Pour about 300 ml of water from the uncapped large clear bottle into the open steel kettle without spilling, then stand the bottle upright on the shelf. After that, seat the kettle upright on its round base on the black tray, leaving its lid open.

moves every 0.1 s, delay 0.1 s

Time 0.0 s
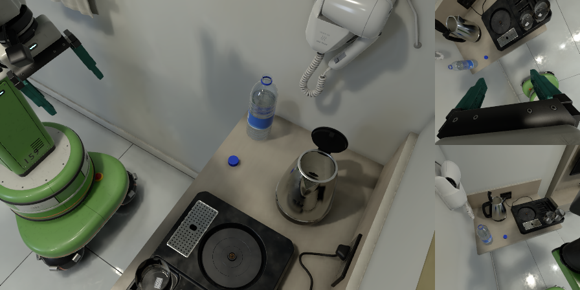C556 R443623361534594495425524438094e361586312

hold
R506501497501498500500
R516502493503495500500
R528504489505491499500
R539507485507488498500
R545510484508486497500
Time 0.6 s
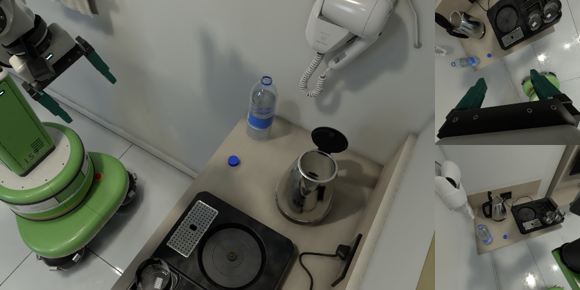C556 R454625356535594506433529431094e370594306

R548514485507484496500
R548517489506483494500
R546521492505484492500
R542524496504484490500
R539527501503485489500
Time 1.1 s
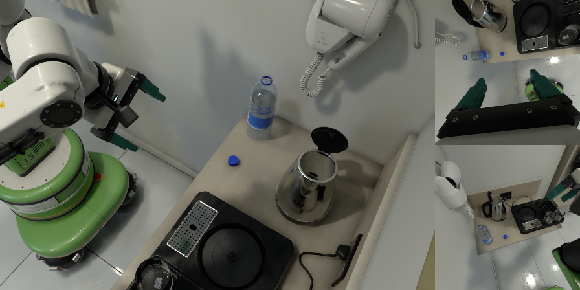C556 R476633351539588526457542420094e385611300

R535530506501486488500
R530533510499486486500
R525534513498487485500
R521535516498489484500
R517535520497490483500
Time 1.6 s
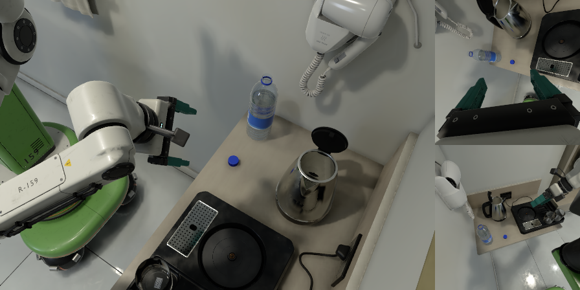C556 R494653357551576539494549413094e395639302

R514535522496491483500
R512535523496492483500
R512535524496492483500
R513533525496491484500
R514532527496491484500
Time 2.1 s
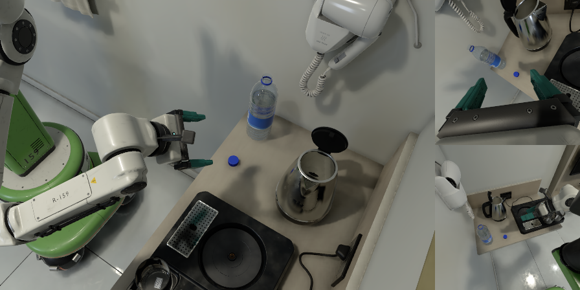C556 R501672370566561545523540411094e391664314

R515531528496491484500
R516530529496491484500
R517529530496490484500e503529525
R518527531496490484500e507525523
R520524533496490485500e513521520
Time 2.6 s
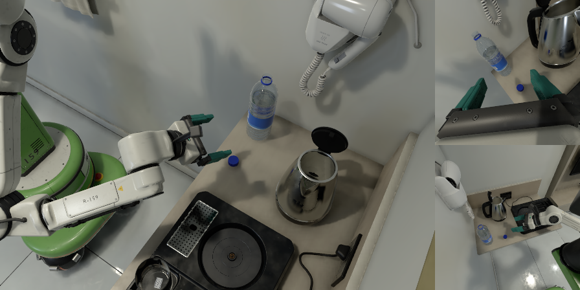C556 R509687384572545552546525415094e391678325

R522523534496490485500e519518519
R522520534496489486500e522517519
R522516533496490487500
R519511528497492489500
R514508520497494492500
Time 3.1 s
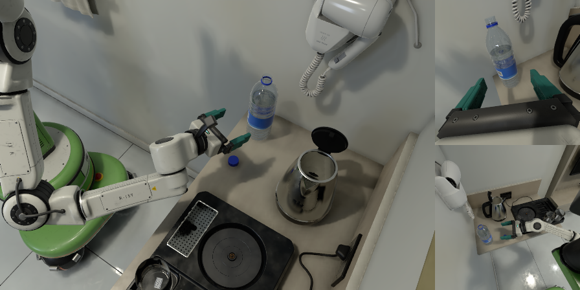C556 R521698402571530564566505425094e401688336

R508504511498497496500
hold
hold
hold
hold
R507503507501500499500
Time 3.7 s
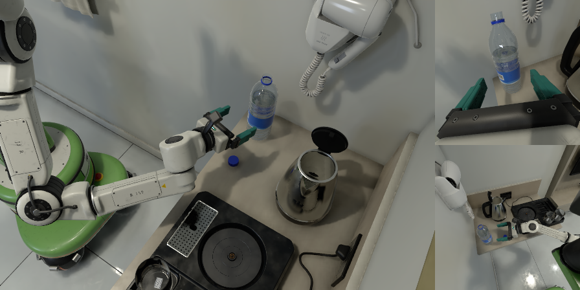C556 R524699406570528566569500427094e406690340

R515507514
R522512521501500499500
R526514525
R527516527500500499500
R526516525
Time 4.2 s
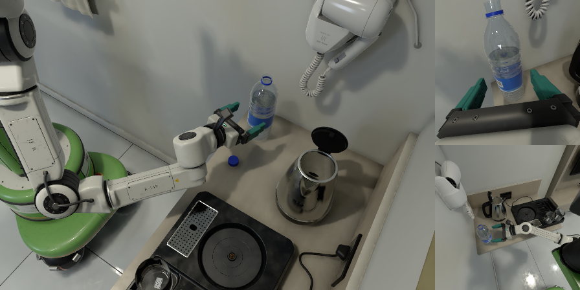C556 R533704415570526567569500428094e415693346

R522513520
R517510515
R513507511
R509505509
R505503505
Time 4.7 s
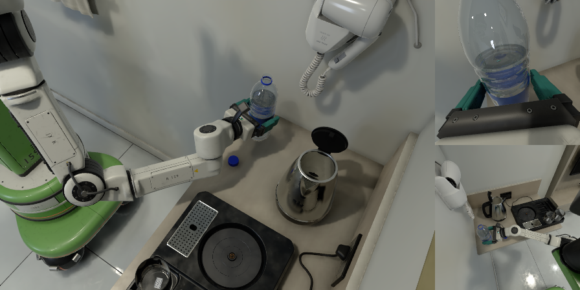C556 R544711426570526567569500428094e427695355

hold
hold
R500499500500500500460
R500499500500500500460
R500499500500500500460
hold
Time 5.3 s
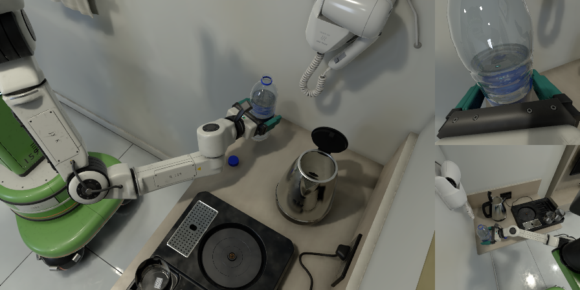C556 R545711426570526566569500428092e428695355

R500500500500500500460
R500500500500500500460
R499500500500500500490
R499500500500500500490
R499500500500500500490
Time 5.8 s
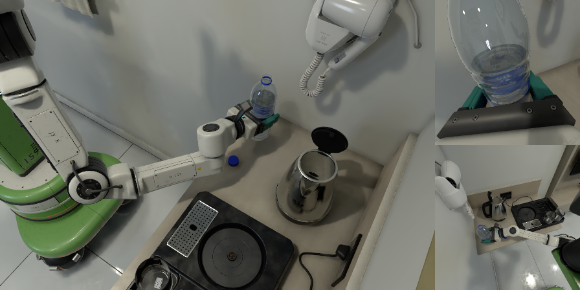C556 R545711426570526566569500427077e428695355

R500500500500500500490
R500500500500500500490
hold
hold
hold
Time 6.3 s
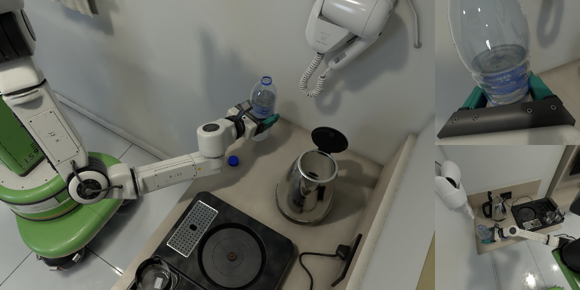C556 R545711426570526566569500427077e428694355

hold
hold
R499492500
R498483498501499501500
R496471491502498503500e504489480
R492467484504497505500e502487477
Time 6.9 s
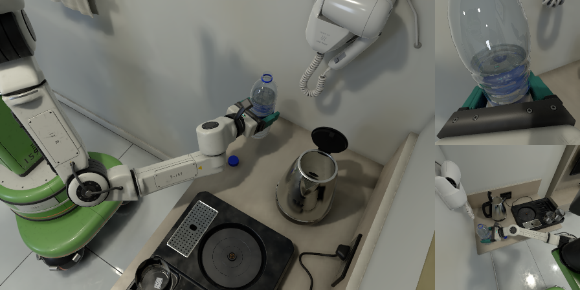C556 R544707426569526567570502428077e428693353

R488474476506495508500
R484484469508492511500
R483491465510491513500
R483494463510492514500
R485491461509493514500
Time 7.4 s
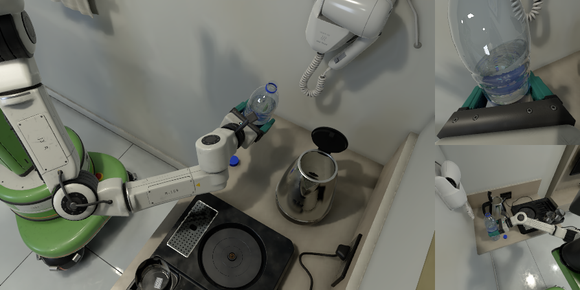C556 R536698409553529580575528440077e426687340

R487486459509494514500
R489483460509495515500
R492482463508495516500
R495484470508495516500
R497488477508495516500
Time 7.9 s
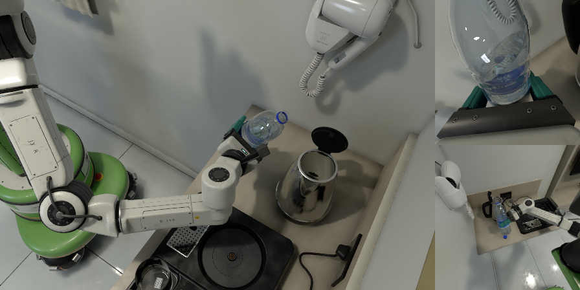C556 R531692390538530588569554452077e426679331

R498491482507495516500
R499492485507496516500
R500494489507496516500
R500494491507496516500
R501494493506497517500
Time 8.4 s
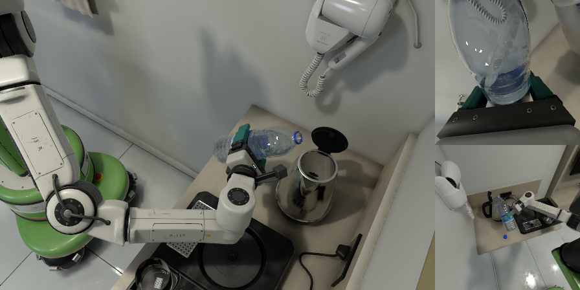C556 R531689382521527594552578466077e434671327

R501494494506498516500
R500494497505499514500
R500495498505499512500
R500496499504500510500
R501497499502500507500
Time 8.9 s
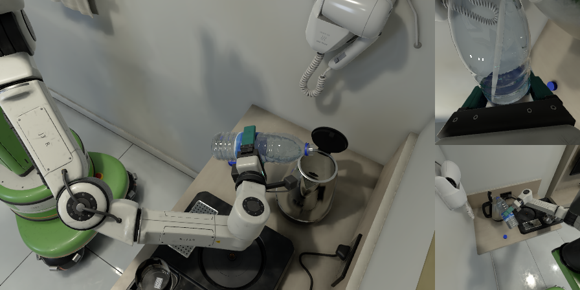C556 R531687380512521597530592476077e441667327

hold
hold
hold
hold
hold
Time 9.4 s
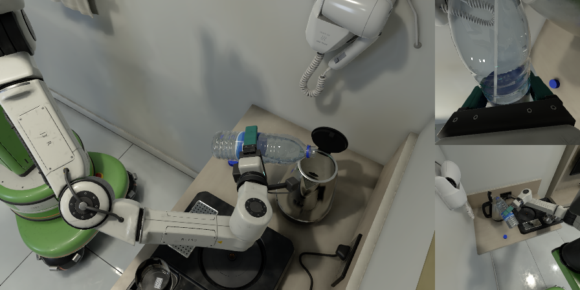C556 R531686380511521597526594477077e442666327

hold
R500498500501500501500
hold
hold
hold
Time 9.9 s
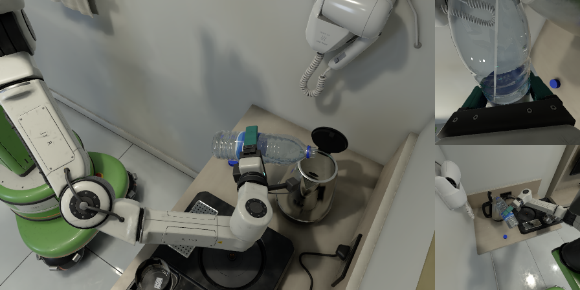C556 R531686380510521597525594477077e442666327

hold
hold
hold
hold
R499493500502500505500
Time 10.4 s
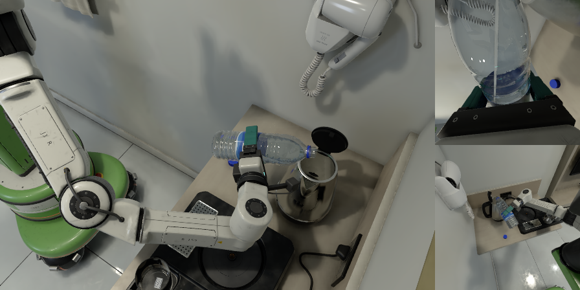C556 R531686380511521597525594477077e442666327

R499488500503500510500
R498487501503500511500
R497487501504500511500
R497488501504500509500
R498490500503500507500
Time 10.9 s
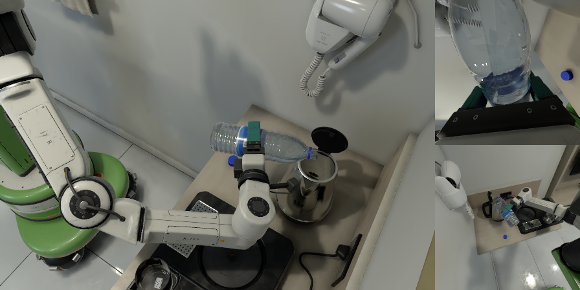C556 R530681380507517598509598483077e443664327

R499493500502500505500
R499496500
R499497500
R500497500500500501500
R500497500
